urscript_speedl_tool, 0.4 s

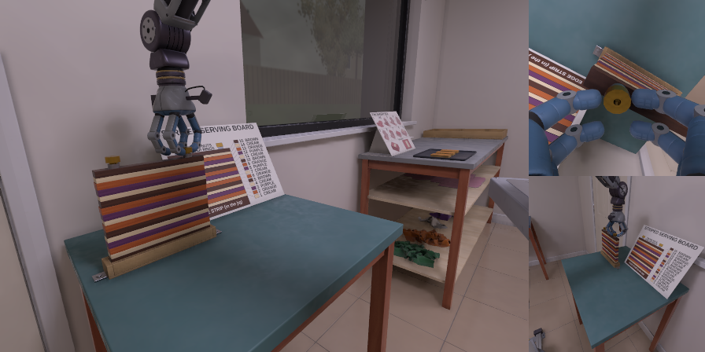R -196 79 589, 1 100 0, -26 0 -96, 28, tips 19 -22 130, 18 22 131, -18 21 130, -18 -22 131. Base. Camera 1132, -1 23 97, 100 4 0

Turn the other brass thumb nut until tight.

speedl(in_tool([-0.001, 0.002, 0.000, 0.00, 0.00, -0.04]), a=5)
rq_move(210)
set_thumb([0.000, 0.010, -0.001])
set_index([0.000, -0.009, 0.000])
set_middle([0.000, -0.007, 0.001])
set_ring([0.000, 0.009, 0.001])
set_base([0.000, 0.000, 0.000])
